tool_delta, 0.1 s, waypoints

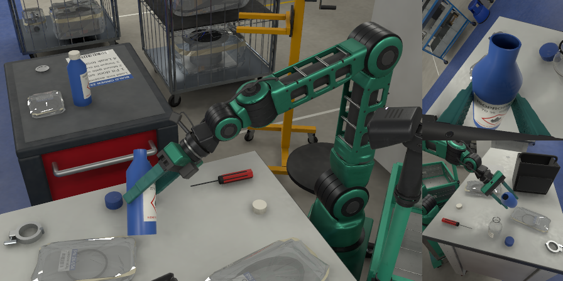R -178 804 885, -74 63 -24, 34 66 67, 64. Camera 1951, 0 59 81, 100 0 0

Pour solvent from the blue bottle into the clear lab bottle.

R507510507506493516490
